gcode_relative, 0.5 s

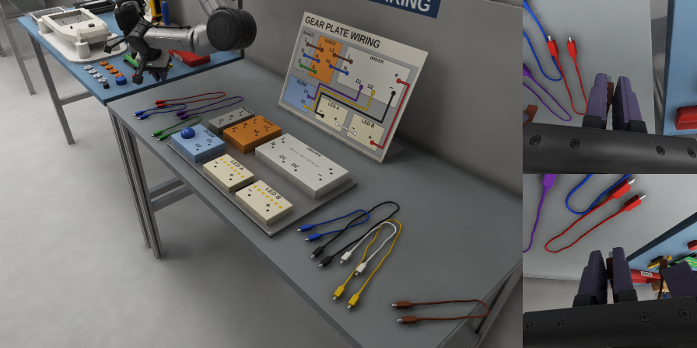R -1 -163 130, 32 28 -91, -66 75 0, 11. L 1 -37 121, 12 -6 -99, 45 89 0, 11. Base. Camera -532 -1385 714, 48 62 -62, 78 -62 -1

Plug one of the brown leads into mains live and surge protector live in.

T1 G91 G1 X-4.4 Y0.1 Z1.3 A0.9 B-1.1 C-1.2 S0.4
T2 G91 G1 X-4.8 Y-0.2 Z8.1 A-8.5 B-15.3 C-11.1 S0.0
